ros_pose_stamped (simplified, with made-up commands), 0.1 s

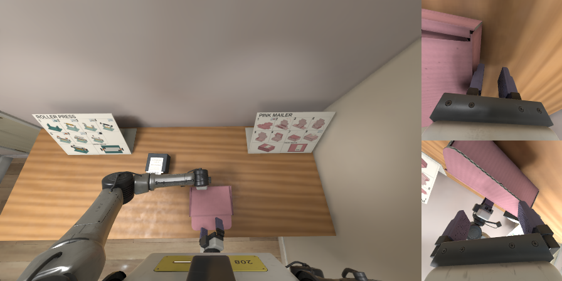R 79 -3 145, 76 1 -65, -49 66 -57, 94. L 291 46 57, 0 0 -100, 100 2 0, 30. Base. Head 0 69. Camera 216 0 908, 36 0 -93, 0 -100 0
right_pose: {position: {x: 0.0791, y: -0.0028, z: 0.1446}, orientation: {x: -0.375, y: 0.826, z: -0.168, w: 0.385}}
right_gripper: {position: 0.0940}
left_pose: {position: {x: 0.2909, y: 0.0458, z: 0.0570}, orientation: {x: 0.701, y: 0.713, z: 0.001, w: 0.000}}
left_gripper: {position: 0.0296}
base: {forward: 0.0000, left: 0.0000, turn_left: 0.000}
head: {pan: -0.002, tilt: 1.198}

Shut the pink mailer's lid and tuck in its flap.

right_pose: {position: {x: 0.0890, y: -0.0028, z: 0.1505}, orientation: {x: -0.374, y: 0.826, z: -0.169, w: 0.387}}
left_pose: {position: {x: 0.2899, y: 0.0458, z: 0.0568}, orientation: {x: 0.702, y: 0.713, z: 0.001, w: 0.000}}
left_gripper: {position: 0.0300}
